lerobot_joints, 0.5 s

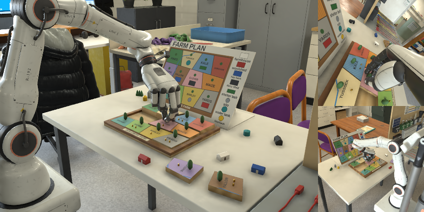R joints -4 13 102 -69 96 88, 557 -118 850, -2 -6 -100, -18 -98 6, 6, tips 21 52 177, 35 80 179, 9 80 178, -14 61 79, -31 59 72. Torso joints 315. Base. Camera -195 -837 1284, 66 67 -35, 71 -70 -1
{"j1.pos": -3.6, "j2.pos": 12.8, "j3.pos": 102.3, "j4.pos": -68.6, "j5.pos": 95.6, "j6.pos": 87.7, "grip.pos": 4, "thumb_x.pos": 21.2, "thumb_y.pos": 52.3, "thumb_z.pos": 177.0, "index_x.pos": 34.7, "index_y.pos": 79.6, "index_z.pos": 179.0, "middle_x.pos": 8.8, "middle_y.pos": 79.6, "middle_z.pos": 177.7, "ring_x.pos": -14.5, "ring_y.pos": 60.9, "ring_z.pos": 79.4, "little_x.pos": -31.4, "little_y.pos": 59.5, "little_z.pos": 72.1, "t1.pos": 314.8, "forward.pos": 0.0, "left.pos": 0.0, "turn_left.pos": 0.0}

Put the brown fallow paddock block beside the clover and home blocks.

{"j1.pos": -3.6, "j2.pos": 12.8, "j3.pos": 102.3, "j4.pos": -68.6, "j5.pos": 95.7, "j6.pos": 87.7, "grip.pos": 17, "thumb_x.pos": 21.1, "thumb_y.pos": 43.6, "thumb_z.pos": 177.1, "index_x.pos": 33.6, "index_y.pos": 88.7, "index_z.pos": 178.6, "middle_x.pos": 8.8, "middle_y.pos": 88.3, "middle_z.pos": 178.3, "ring_x.pos": -14.4, "ring_y.pos": 57.5, "ring_z.pos": 87.8, "little_x.pos": -30.8, "little_y.pos": 57.6, "little_z.pos": 77.6, "t1.pos": 314.8, "forward.pos": 0.1, "left.pos": -0.1, "turn_left.pos": 0.0}
